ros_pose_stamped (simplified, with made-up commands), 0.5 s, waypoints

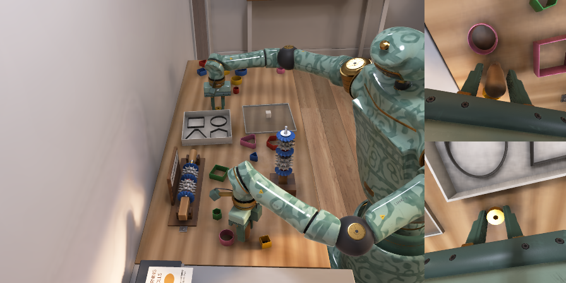R 538 -590 12, 1 0 -100, 98 -20 1, 29. L 619 102 35, 0 -1 -100, -66 -75 1, 43. Base. Camera 818 816 937, -13 -78 -61, -97 22 -6
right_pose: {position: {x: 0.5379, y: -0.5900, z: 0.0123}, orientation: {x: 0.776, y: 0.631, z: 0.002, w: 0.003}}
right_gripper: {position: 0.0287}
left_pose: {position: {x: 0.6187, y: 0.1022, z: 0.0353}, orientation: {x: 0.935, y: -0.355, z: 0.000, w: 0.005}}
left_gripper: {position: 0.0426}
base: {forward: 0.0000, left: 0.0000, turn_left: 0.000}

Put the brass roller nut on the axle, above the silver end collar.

right_pose: {position: {x: 0.5382, y: -0.5901, z: 0.0105}, orientation: {x: 0.776, y: 0.631, z: 0.004, w: 0.004}}
right_gripper: {position: 0.0000}
left_pose: {position: {x: 0.6189, y: 0.1021, z: 0.0348}, orientation: {x: 0.935, y: -0.355, z: 0.000, w: 0.005}}
left_gripper: {position: 0.0326}
base: {forward: 0.0001, left: 0.0000, turn_left: 0.000}
